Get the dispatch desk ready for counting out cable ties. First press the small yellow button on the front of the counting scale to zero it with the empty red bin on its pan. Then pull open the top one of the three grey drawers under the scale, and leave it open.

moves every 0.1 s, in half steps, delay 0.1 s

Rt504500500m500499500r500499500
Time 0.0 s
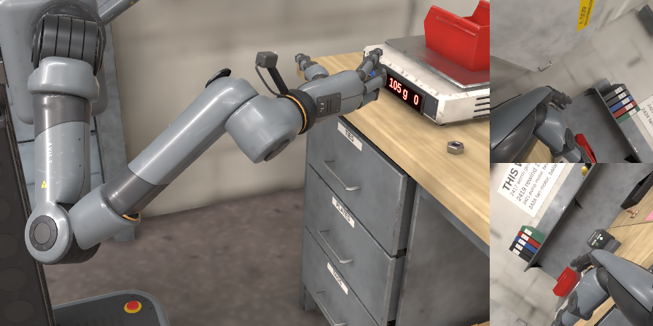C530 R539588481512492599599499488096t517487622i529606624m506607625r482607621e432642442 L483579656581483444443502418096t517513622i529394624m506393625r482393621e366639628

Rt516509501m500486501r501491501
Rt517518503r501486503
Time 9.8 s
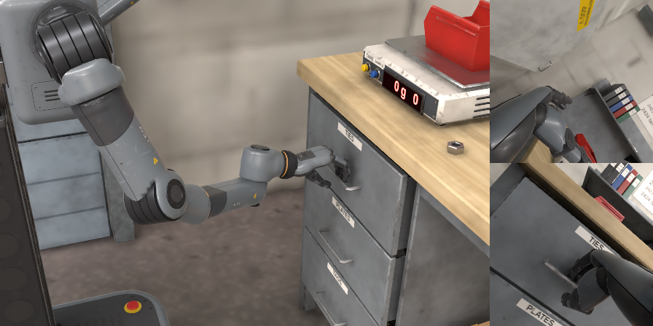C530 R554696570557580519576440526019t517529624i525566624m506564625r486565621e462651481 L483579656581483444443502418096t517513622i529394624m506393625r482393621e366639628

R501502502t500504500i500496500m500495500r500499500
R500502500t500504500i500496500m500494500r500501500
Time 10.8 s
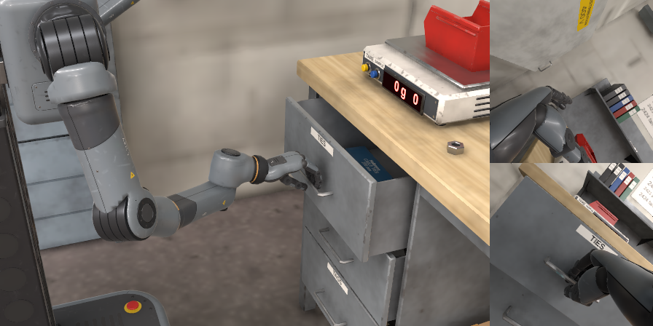C530 R534696563555582519577442527002t517543622i525563625m506560625r486566621e448653470 L483579656581483444443502418096t517513622i529394624m506393625r482393621e366639628

R396498464t503522488r500496499e431492450
R396496464499500503500e434486453
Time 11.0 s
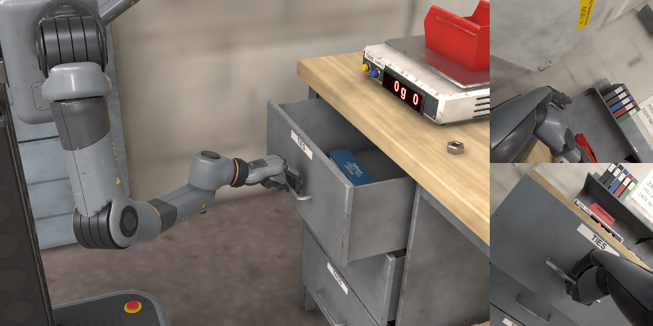C530 R522697559553583518578444527000t518548620i525559624m506556624r486563620e440653464 L483579656581483444443502418096t517513622i529394624m506393625r482393621e366639628

R393496463499500503500e436480452
R393496463499502503500m500492496r500497499e439476453
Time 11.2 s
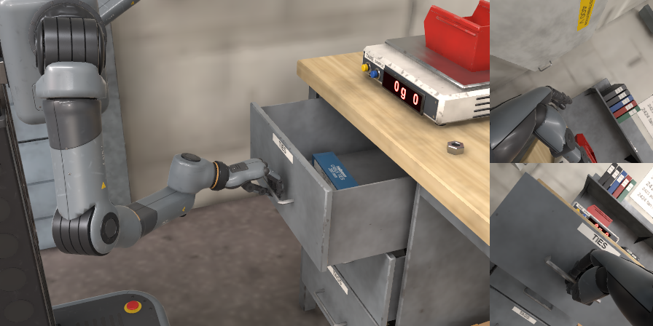C530 R511697555552584518579445527000t517549620i525559624m506555624r486562620e433651459 L483579656581483444443502418096t517513622i529394624m506393625r482393621e366639628

R396496464497502503500i499482493
R396496464497500503500
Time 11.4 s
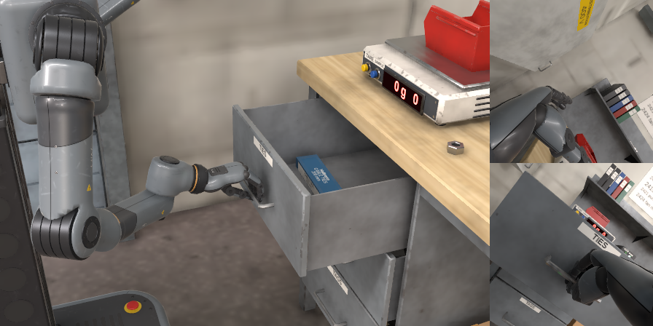C530 R500697551551584518580447527000t517549620i525559624m506555624r486562620e427649454 L483579656581483444443502418096t517513622i529394624m506393625r482393621e366639628

R395496463500500504500
R396496464500500504500
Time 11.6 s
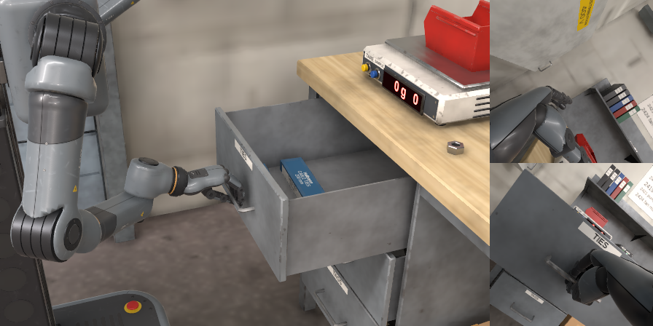C530 R489697548549585517581448528000t517549620i525559624m506555624r486562620e421646450 L483579656581483444443502418096t517513622i529394624m506393625r482393621e366639628

R404496467497500503500
R416496470
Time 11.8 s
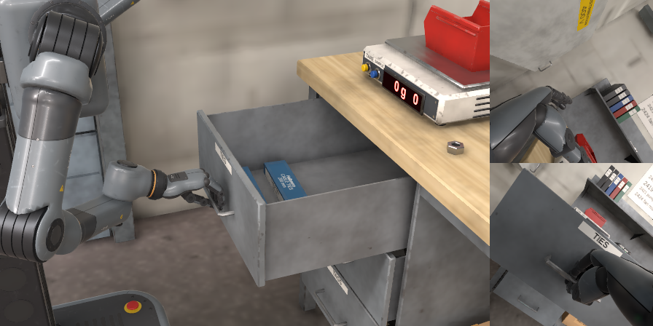C530 R478697544547586517582450528000t517549620i525558624m506555624r486561620e415642446 L483579656581483444443502418096t517513622i529394624m506393625r482393621e366639628

R437496478
R460496485499500503500
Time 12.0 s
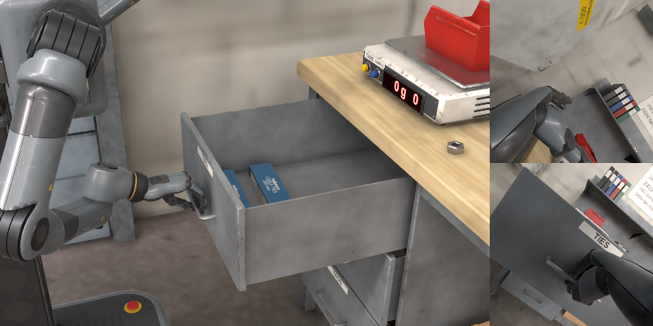C530 R469697541547587516582451528000t517549620i525558624m506555624r486561620e412639443 L483579656581483444443502418096t517513622i529394624m506393625r482393621e366639628

R481496491
R492496497500500500500
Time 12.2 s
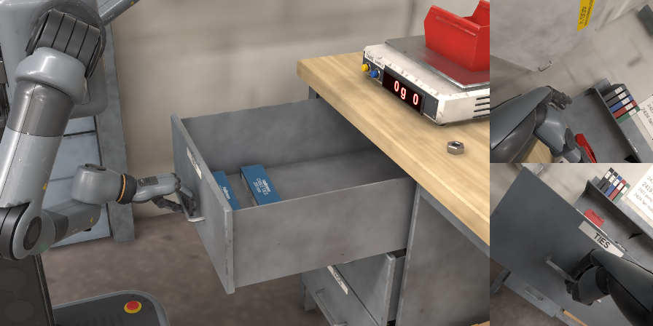C530 R464697539546587516583451528000t517549620i524558624m506554624r486561620e410637441 L483579656581483444443502418096t517513622i529394624m506393625r482393621e366639628

hold
hold
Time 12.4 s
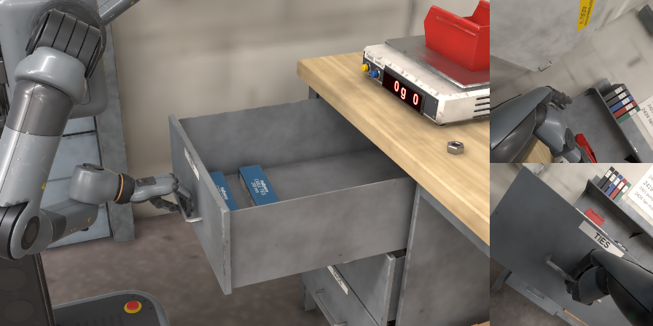C530 R463697539546588516583452528000t517549620i524558624m506554624r486561620e410637441 L483579656581483444443502418096t517513622i529394624m506393625r482393621e366639628

R497494497t502510495i499491497m500496498r500499500
Rt500499500i500499500m500499500r500499500
Ri500501500m500501500r500501500
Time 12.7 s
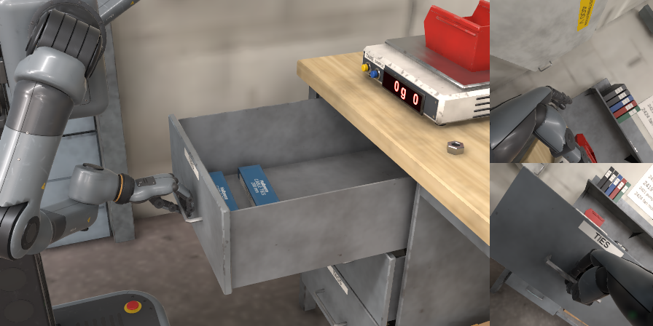C530 R463697539545588516583452528000t517548620i525558624m506554624r486561620e410637441 L483579656581483444443502418096t517513622i529394624m506393625r482393621e366639628

R495492498t500499500i500501500m500502500r500502500
R489480496t500499499i500501499m500502499r500503500
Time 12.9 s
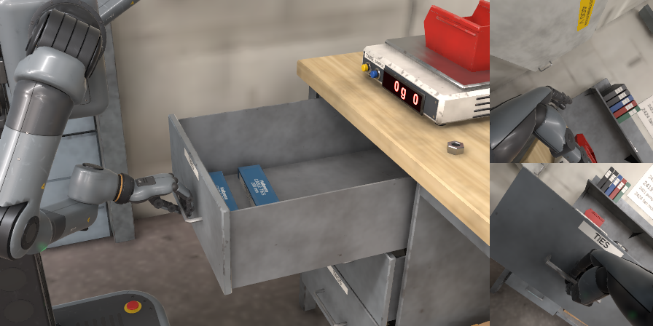C530 R463697539545588516583452528000t517547620i525560625m506556624r486562620e410636441 L483579656581483444443502418096t517513622i529394624m506393625r482393621e366639628

R481468491t500498500i500501499m500502499r500503500
R468458479499494498500t500488501i501507499m500507499r499508500
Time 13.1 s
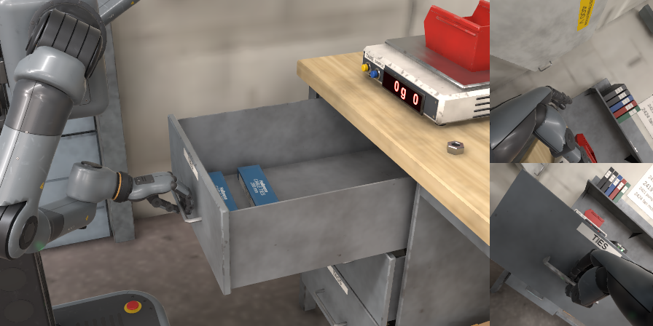C530 R462695538545588516583452529003t517542622i525562625m506561626r486565621e409636440 L483579656581483444443502418096t517513622i529394624m506393625r482393621e366639628

R461454463499488498500t500481501i501513500m500511499r499512500
R462466445500480500500i501511500m500511499r499509500
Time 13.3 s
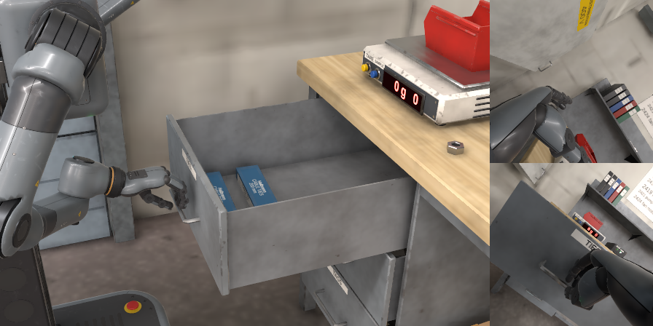C530 R458690536545588517582452531010t517538622i525566624m506563624r485569621e408632437 L482579656581483444443502418096t517513622i529394624m506393625r482393621e366639628

R469480437500476500500t500489501i500504500m500506500r500503500
R478490446500480500500i500498500m500501500r500498500
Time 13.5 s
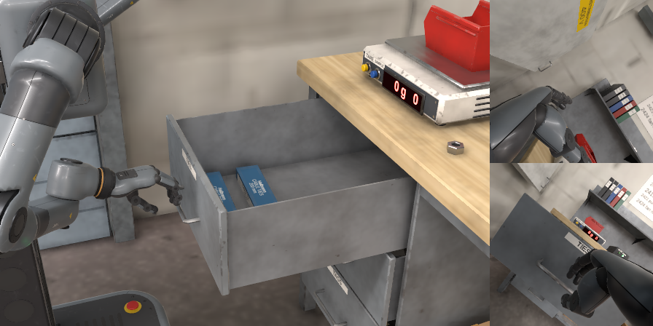C530 R454686529544588521579452538032t517524623i526574624m506572624r485575621e411625429 L482579656581483444443502418096t517513622i529394624m506393625r482393621e366639628

R486494465500486500500m500499501r500497500
R492496484500492500500m500499500r500497500
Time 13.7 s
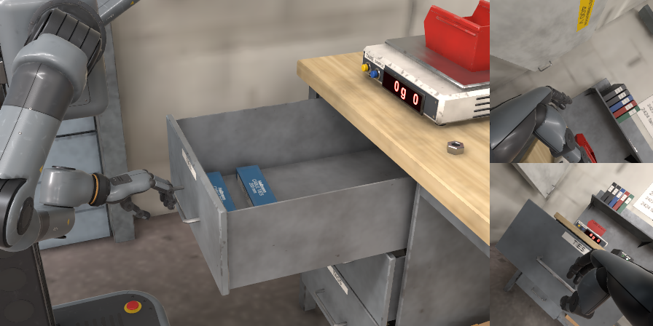C530 R452685524542588524576452543033t517523623i526572624m506572624r485574621e416617423 L483579655581483444443502418096t517513622i529394624m506393625r482393621e366639628

Ri500499500
hold
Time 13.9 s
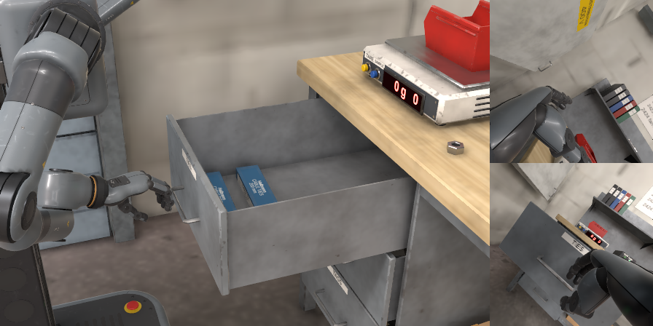C530 R451685523541588525575452545032t517523623i526572624m506571625r485572621e419614421 L482579656581483444443502418096t517513622i529394624m506393625r482393621e366639628

hold
hold
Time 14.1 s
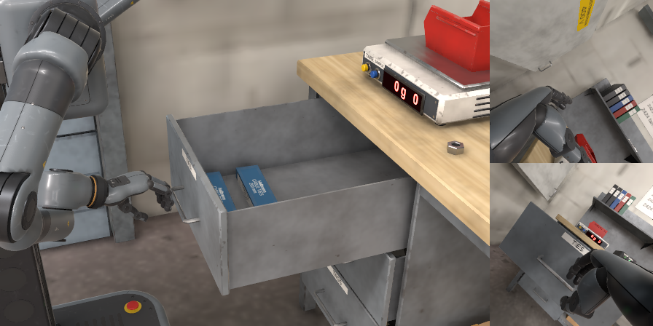C530 R451685523541588525575452545032t517523623i526571624m506571624r485572621e419614421 L483579656581483444443502418096t517513622i529394624m506393625r482393621e366639628

hold
hold
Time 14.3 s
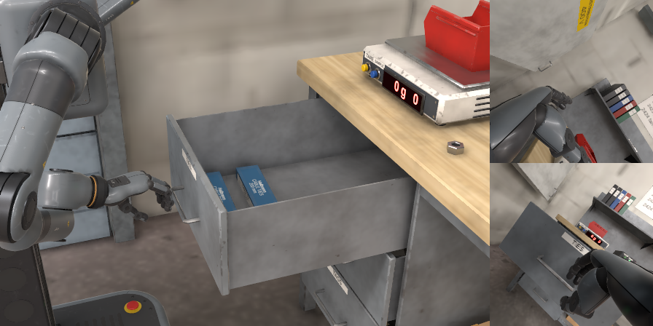C530 R451685523541588525575452545032t517523623i526571624m506571624r485572621e419614421 L483579656581483444443502418096t517513622i529394624m506393625r482393621e366639628

hold
hold
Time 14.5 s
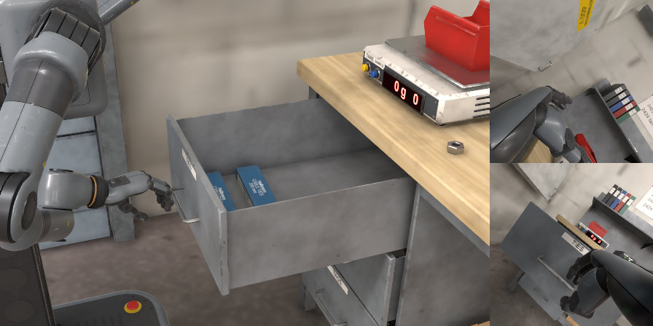C530 R451685523541588525575452545032t517523623i526571624m506571624r485572621e419614421 L483579656581483444443502418096t517513622i529394624m506393625r482393621e366639628

hold
hold
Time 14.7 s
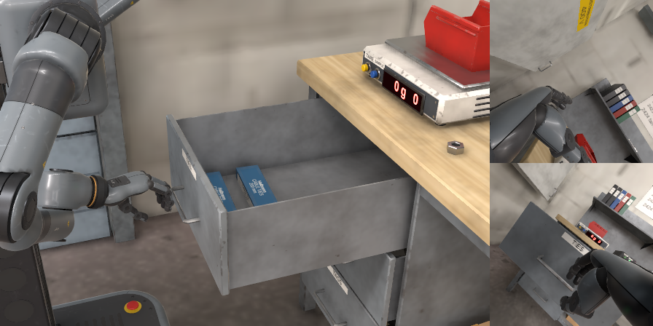C530 R451685523541588525575452545032t517523623i526571624m506571624r485572621e419614421 L483579656581483444443502418096t517513622i529394624m506393625r482393621e366639628

done
